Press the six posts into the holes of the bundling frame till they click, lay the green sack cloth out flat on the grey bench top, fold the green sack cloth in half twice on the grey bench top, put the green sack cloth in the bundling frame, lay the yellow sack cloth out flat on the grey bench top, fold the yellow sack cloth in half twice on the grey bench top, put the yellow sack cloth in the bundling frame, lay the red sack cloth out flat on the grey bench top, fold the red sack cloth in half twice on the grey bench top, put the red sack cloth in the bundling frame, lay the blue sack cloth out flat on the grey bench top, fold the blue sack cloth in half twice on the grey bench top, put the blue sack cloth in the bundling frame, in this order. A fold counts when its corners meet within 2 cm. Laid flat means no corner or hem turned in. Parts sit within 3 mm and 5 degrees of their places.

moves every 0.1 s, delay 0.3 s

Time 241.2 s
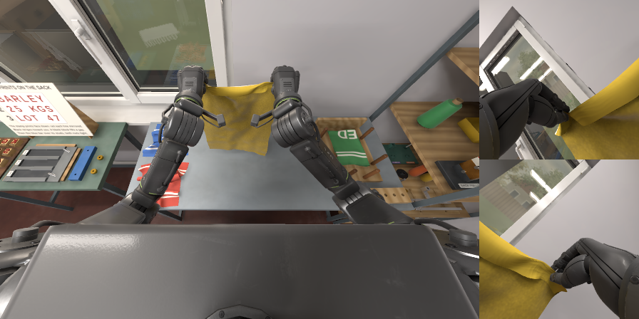C563 R528579350501561579501421561000t512529605i519541605m504541606r491536547l482535543e583613269 L476579350500562579500579438000t513470605i521462604m507460605r491464547l482465543e431619263 E500562

B500498500
B501489500
B502477500
L504499499500500500500 B503464500
B504454500
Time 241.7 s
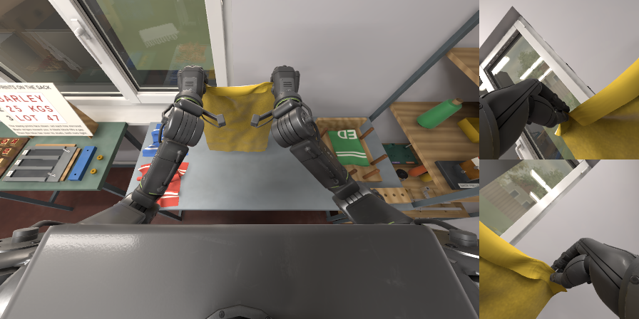C563 R528579350501561579500421561000t512529605i519541605m504541606r491536547l482535543e583613269 L476579350500562579500579438000t513470605i521462604m507460605r491464547l482465543e431619263 E500562

B505446500
L502499499 B505441500
B505439500
B505440500
B505444500
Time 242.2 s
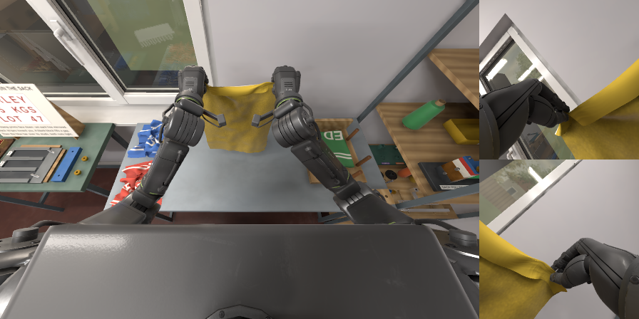C563 R529579350501561579501421561000t512529605i519541605m504541606r491536547l482535543e580613269 L476579350500562579500579438000t513470605i521462604m507460605r491464547l482465543e428619263 E500562

B505451500
B504460500
B502471500
B501484500
hold
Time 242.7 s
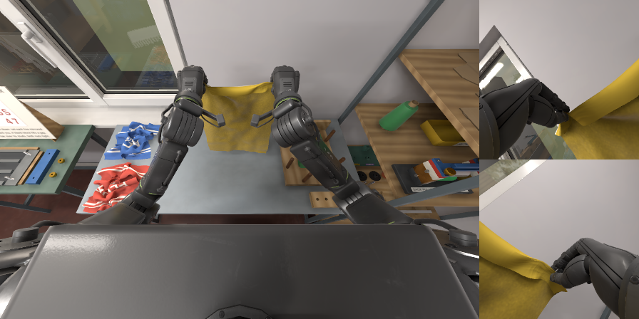C563 R528579349500561579501421561000t512529605i519541605m504541606r491536547l482535543e581613269 L475579350500562579500579438000t513470605i521462604m507460605r491464547l482465543e429619263 E500562

hold
R497499499
hold
hold
hold
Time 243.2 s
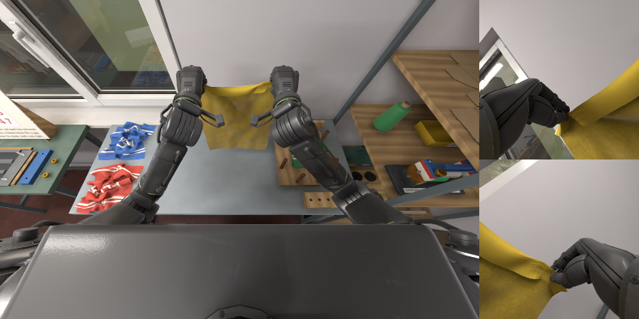C563 R528579349501561579500421561000t512529605i519541605m504541606r491536547l482535543e584613269 L476579350501562579500579438000t513470605i521462604m507460605r491464547l482465543e431619263 E500562

hold
hold
hold
hold
R500502512 L500502512
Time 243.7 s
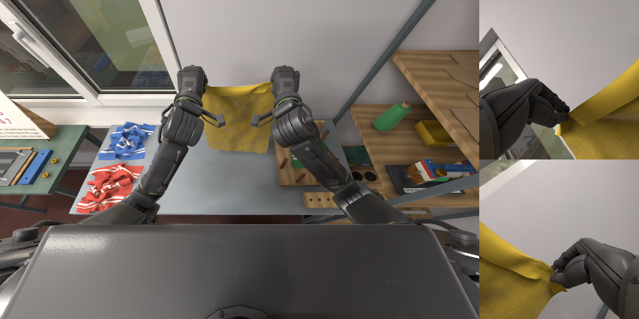C563 R528579349501561579501421561000t512529605i519541605m504541606r491536547l482535543e583613269 L476579350500562579500579438000t513470605i521462604m507460605r491464547l482465543e431619263 E500562

R500504527 L500504527
R500507545499500500500 L500507545499500500500
R499510557 L499510557
R499511565498499500500e488484529 L499511564499500500500
R499512567e486482531 L499512566499500500500
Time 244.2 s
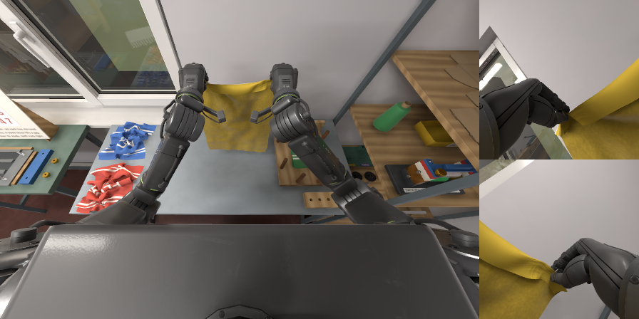C563 R528580357501562579501421562000t512529605i519541605m504541606r491536547l482535543e581612272 L476580357500562579500579438000t513470605i521462604m507460605r491464547l482465543e432617267 E500562

R500513566499499500500e483480531 L499513566499500500500
R500517559498499500500e481483526 L499517560498500500500e509477532
R499526529497500500500e489495509 L499526529497500500500e501489513
R499535494495500500500 L499535494495500500500e494506490
R499539463495500500500 L499539462495500500500e489521469
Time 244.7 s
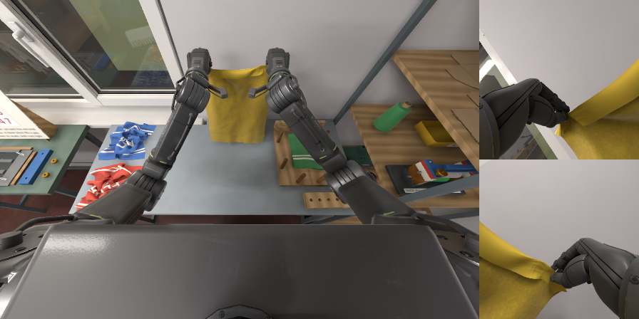C563 R528586384500564577500423564000t512529605i519541605m504541606r491536547l482535543e575605283 L475586384500564577500577436000t513470605i521462604m507460605r491464547l482465543e437610279 E500562

R500538447496500500500 L500538446495500500500e488526458
R500539442496500500500 L500539441496500500500e489526452
R500541442495500500500 L501541443495500500500e490523450
R500544445492500500500 L500544445493500500500e490519451
R500546446490500500500 L500545447490500500500e490515454
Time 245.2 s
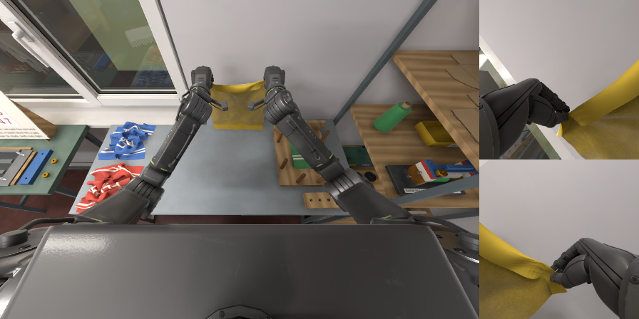C563 R528602374500569573500427569000t512529605i519541605m504541606r491536547l482535543e578612273 L475602373500569573500573431000t513470605i521462604m507460605r491464547l482465543e433616269 E500562

R500546447489500500500 L500546447489500500500e491512455
R500547447489500500500 L500547447488500500500e492509455
R500547448489500500500 L500548447489500500500e493507454
R500548448489500500500 L500548448489500500500e493504454
R500548448489500500500 L500548448490500500500e494502454
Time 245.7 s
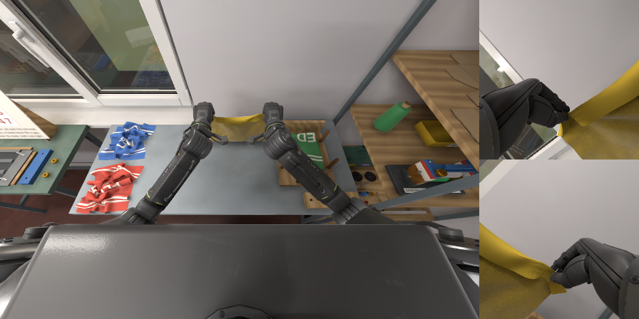C563 R528621351500577563500437577000t512529605i519541605m504541606r491536547l482535543e583619255 L475621351500577563500563423000t513470605i521462604m507460605r491464547l482465543e429623249 E500562

R500548448489500500500 L500548448490500500500e495499455
R499547448489500500500 L500548448489500500500e495498457
R499547448489500500500 L500547448488500500500e495496459
R500547448489500499500 L500547448488500500500e496494462
R500547448488500499500 L500546448488500501500e497493463
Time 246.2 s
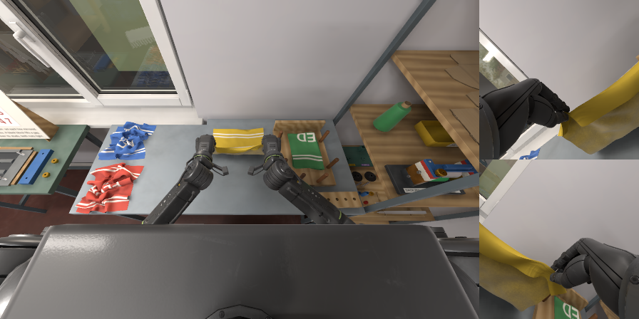C563 R528642329500586551500449586000t512529605i519541605m504541606r491536547l482535543e587621239 L475642329500586551500551414000t513470605i521461604m507460605r491464547l482465543e426624229 E500562

R500546447488500500500 L500546447488500501500e497492465
R500545447488500500500 L500545447488500500500e498491467
R500545446487500500500 L499545447487500500500e498490469
R500544446486500500500 L499544446486500500500e499490472
R499543445486500500500 L500543445486500500500e499490474
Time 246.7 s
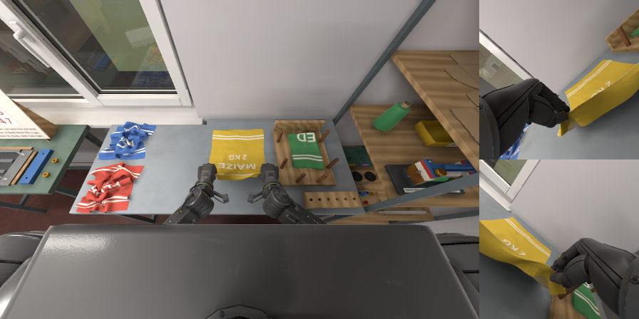C563 R528661307500593536500464593000t512529605i519541605m504541606r491536547l482535543e588620225 L475661307500593536500536407000t513470605i521461604m507459605r491464547l482465543e424621214 E500562

R500540444487500500500 L500540444488500500500e500489474
R500535442 L500535442492500500500e502487470
R500530442 L500530442e503484467
R500523448 L500523448498500500500
R499516458499500500500 L500517457
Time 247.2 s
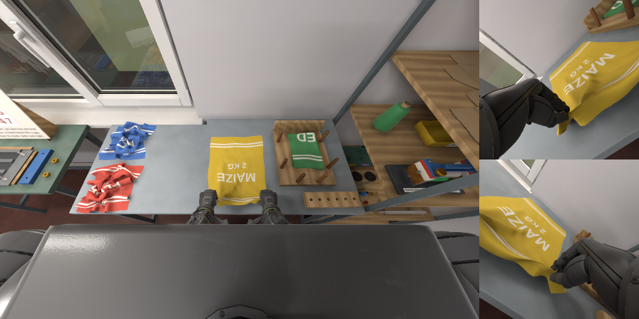C563 R528679284500598519500481598000t512529605i519541605m504541606r491536547l482535543e589617214 L475679284500598519500519402000t513470605i522461604m507459605r491464547l482465543e424616202 E500562

R499509474 L500510474
L500505488
R500502497 L500501497499500500500
hold
hold
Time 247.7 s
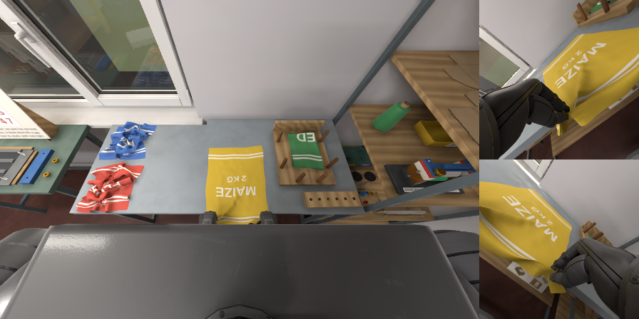C563 R528686269500598518500482598000t512529605i519541605m504541606r491536547l482535543e588615206 L475686269500598518500518402000t513470605i522461604m507459605r491464547l482465543e425612193 E500562

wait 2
L500500501
R500500502 L500500502
hold
L500500502
hold
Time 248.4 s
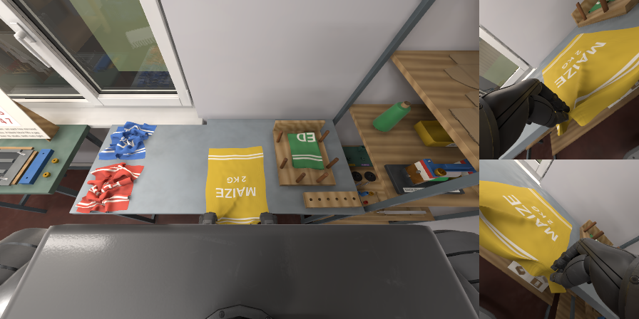C563 R528686268500598517500483598000t512529605i519541605m504541606r491536547l482535543e588614205 L475686268500599517500517401000t513470605i522461604m507459605r491464547l482465543e425611193 E500562

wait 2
Rt502517494i499494498m500492495 Lt502482493i496505497m498506496r500500501
R500499500t501504498i501506501m501505499r500499503l500500502 Lt501496498i499494501m499494500l500500501
Rt501489500i501518501m501519500r500497505l501497504 Lt500512500i501478503m500480501r500502504l500501504
Rt501483500i501523500m501523500r500499504l501498506 Lt501518500i500475501m500480501r500502507l501502506
Rt500482500i500520498m500517499 Lt500519500i501477499m499483500
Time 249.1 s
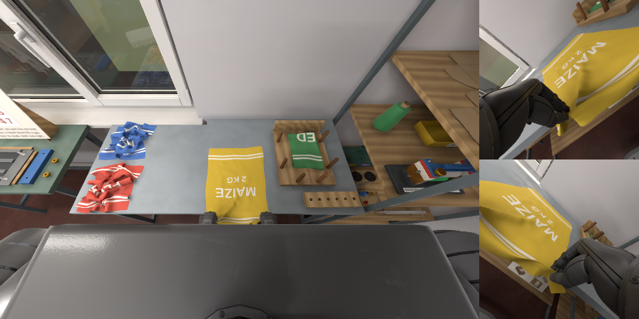C563 R528686268500598518500482598000t512529605i519541605m504541606r491536547l482535543e588614206 L475686268500599517500517401000t513470605i521461604m507459605r491464547l482465543e426611193 E500562

Rt500490500m500510499r500500502l500500503 Lt500510500i499488498m499490499l500501503
Rt500497500i500504500 Li499495498r500500502
Ri500501500r500500502 Ll500500501
Rr500500502l500500501
Lt500499500
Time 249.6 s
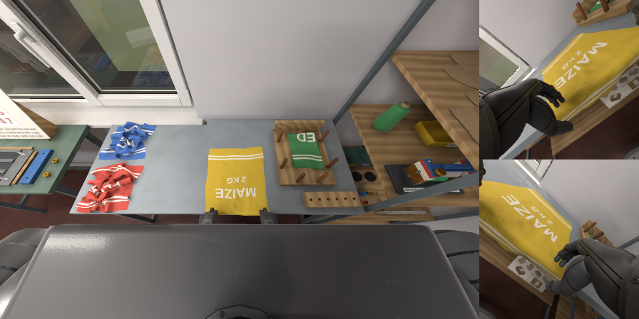C563 R528686268500598517500483598039t513513604i520565605m505564605r492534552l482533549e588614205 L475686268500599517500517401039t513487605i521435606m505436605r492466554l482467549e426611193 E500562

L500499500
R500499500r500500501
L500499500
R500499500 L500499500
R500499501
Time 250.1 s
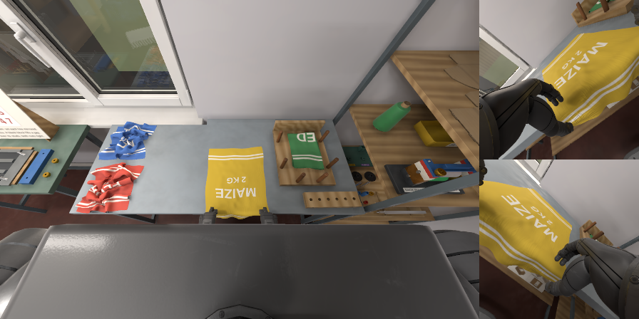C563 R528686268500598517500483598041t513513605i520566605m505566605r492534555l482533550e588614205 L475686268500599517500517401041t513487605i520435605m505434605r492466555l482467550e426611193 E500562

L500499500
R500498500 L500499500
hold
R500492500 L500492501
R500481502 L500480502
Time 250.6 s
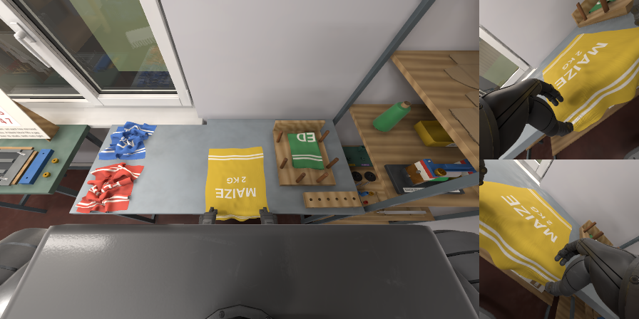C563 R528686268500598517500483598041t513513605i520566605m505566605r492534556l482533550e588614205 L475686268500599517500517401040t513487605i520435605m505434605r492466555l482467550e425611193 E500562

R498474513499499500500 L501474512
R496477531498497499500 L502477529498502500500
R493485550496494499500e500514536 L503485548496503501500e494520538
R492493564495492499500e497518550 L504493562495504501500e496526553
R491498570494491499500e495517558 L505498568495505501500
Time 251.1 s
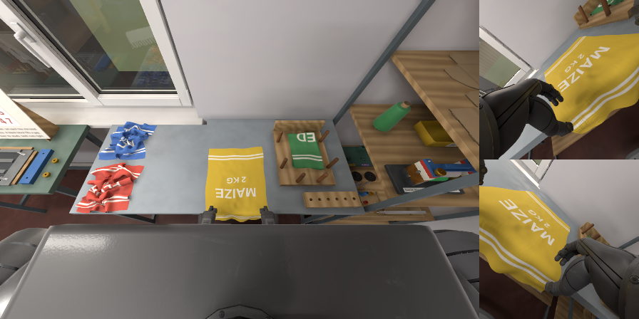C563 R527680271500599517499483599041t513513605i520566605m505566605r492534556l482533550e590614207 L475680271500599517500517401040t513487605i520435605m505434605r492466555l482467550e424611194 E500562

R491501572494491500500e492515561 L505501569494505500500
R490501571495491500500e490511563 L505501569494505500500
R490501571495492500500 L504501568495505500500
R490501571495491499500 L504500568495505500500
R491501571494491499500 L504501567494505500500
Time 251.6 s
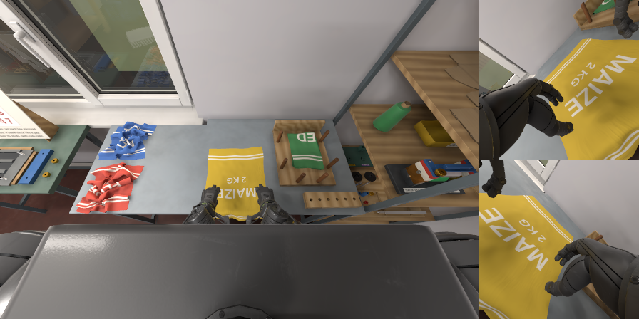C563 R524678296500600509488491599041t513513605i520566605m505566605r492534556l482533550e587621229 L477678295500600510494510401040t513487605i520434605m505434605r492466555l482467550e424621218 E500562

R492507566494491500500 L504507563495505500500
R494518558496494500500 L504517556496504500500
R496527544 L502526543
R498531528 L501530528
R499525519 L500525519
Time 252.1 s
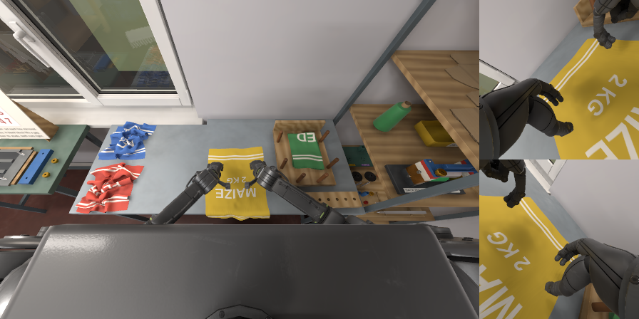C563 R520679322501600502477499597041t513513605i520566605m505566605r492534556l482533550e581621250 L479679320500600502487502401040t513487605i520434605m505434605r492466555l482467550e428624239 E500562

R501516518 L500516519
R502507523500501500500 L501507525501501500500
R503502528500502500500 L502501530
R504501530e487490525 L502501533500502500500
R504501531500502500500e487489526 L502500534500502500500
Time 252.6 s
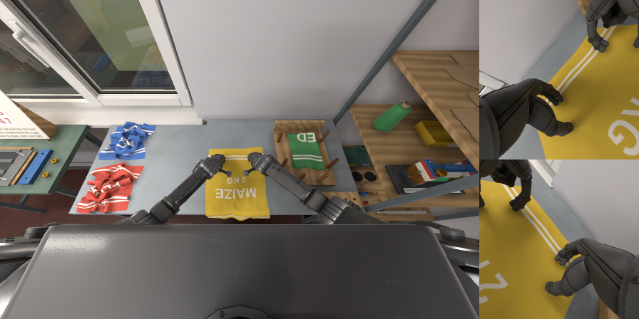C563 R519689337500600500474500597041t513513605i520566605m505566605r492534556l482533550e572620261 L479689334500600500485500401040t513487605i520434605m505434605r492466555l482467550e435624252 E500562

R504501532 L502500534
R504501532501502500500 L503501534501502500500t500497499
R504501532i500501501 L503501534
R503501531500502500500t500502500 L503501534501502500500
R503501530500502500500m501502501 L502500533m500499501
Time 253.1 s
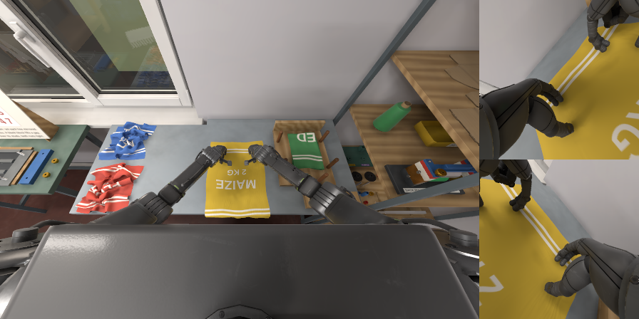C563 R520690351500600499476501597041t513512605i520565605m505565605r492534556l482533550e566615274 L480690350500600500482500402042t512489605i520434605m505434605r492466555l482467550e441619268 E500562

R504501528500502499500i500502500 L502500531500502500500t500498500i500499501
R503496521i500503501m500501501 L501494523
R502486511500501499500i500503500 L501484512
R503476496500502500500i500503500 L498475497500499500500t500500501
R506468480500504500500t500499500i500500499 L494468480501497500500e466515476
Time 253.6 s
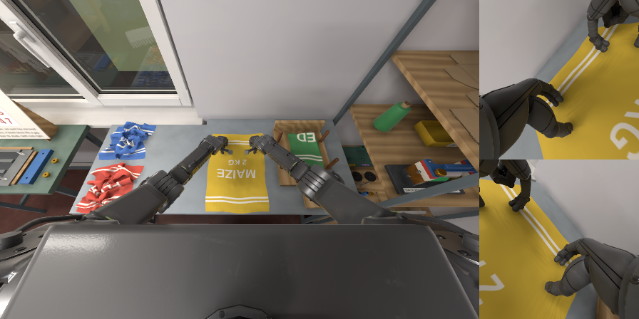C563 R521690363500600500478500598039t513513605i520564605m506566605r492534556l482533550e558610282 L481690363500600500480500402040t513487604i520435605m505436605r492466555l482467550e449612279 E500562

R511471464501507500500m500499499 L488471464501494500500e461520464
R516479452501509500500i500499500 L484480452501491500500t500501500e462521456
R519488447500511500500i500499500 L481489447500489500500
R520493447500511500500 L480494447499488500500
R518495452499510500500e527510463 L482495452499489500500
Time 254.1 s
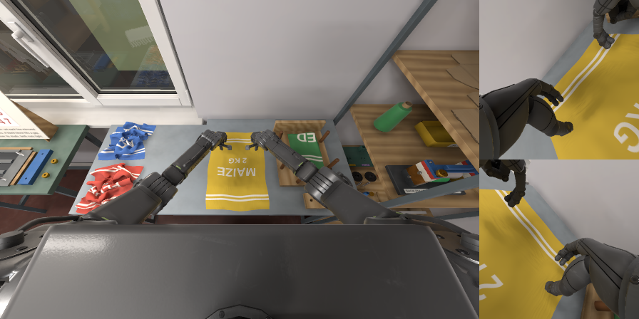C563 R524680358500600500484500599041t513513605i520566605m505566605r492534556l482533550e570614274 L479680358500600501483501401040t513487605i520434606m505434606r492466555l482467550e438617270 E500562

R515496460500509500500e521506470 L485496460500491500500
R510498472 L490498472500494500500
R505499484 L494499484
R502500493499501500500
hold
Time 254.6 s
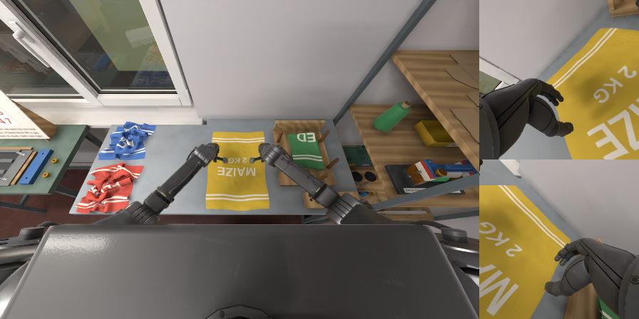C563 R531677340500600500498500600041t513513605i520566605m505566605r492534556l482533550e581618259 L472677340500600501498501400041t513487605i520434606m505434606r492466555l482467550e429622253 E500562

hold
hold
hold
hold
R500499498 L500499498
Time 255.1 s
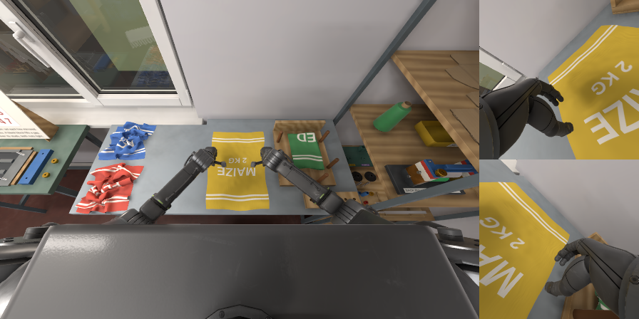C563 R532677337500600500500500600041t513513605i520566605m505566605r492534556l482533550e582618258 L471677337500600500500500400041t513487605i520434606m505434606r492466555l482467550e428622252 E500562

L501499498
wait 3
R498508499 L495507499
R496516499 L490516499
R495525500 L488525498
R495528500501500500500 L490528498
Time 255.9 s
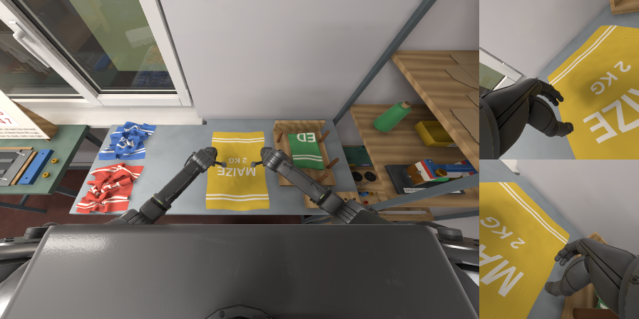C563 R532677337500600500500500600041t513513605i520566605m505566605r492534556l482533550e582619258 L471677337500600500500500400041t513487605i520434606m505434606r492466555l482467550e428622251 E500562

R497526500 L494527498500500501500
R498522499 L497522499
R500514499 L499514499
L500506499500500500500
hold
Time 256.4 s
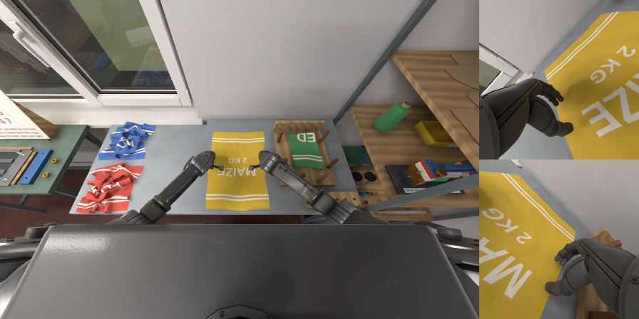C563 R531688337500600500500500600041t513513605i520566605m505566605r492534556l482533550e576620258 L468688336500600500500500400041t513487605i520434606m505434606r492466555l482467550e430623251 E500562

hold
hold
Rt500505500i500495500m500496500 Lt500495500i500505500m500505500
hold
Ri500495500m500496500 Lt500495500i500506500m500505500
Rt500505500i500495500m500496500 Lt500495500i500506500m500505500
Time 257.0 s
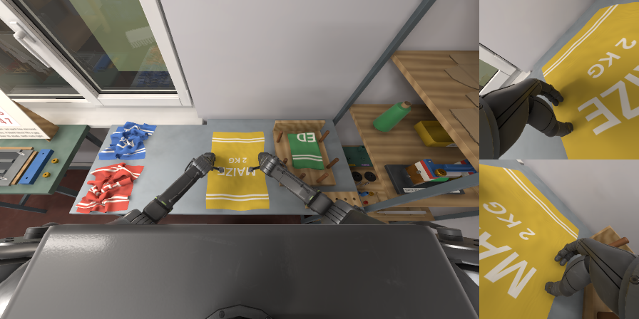C563 R531690337500600500500500600041t513513604i520566605m505566605r492534556l482533550e575621258 L467690337500600500500500400041t512487605i520434606m505434605r492466555l482467550e430623252 E500562

Ri500495500m500496500 Lt500495500i500507500m500505500
Rt500505500i500495500m500496500 Lt500495500i500507500m500505500
Rt500506500i500495500m500496501 Lt500495500i500507500m500505500
Ri500495500m500496501 Lt500494499i500507499m500505500
Rt500506500i500495500m500495500 Lt500494499i500508499m500505500
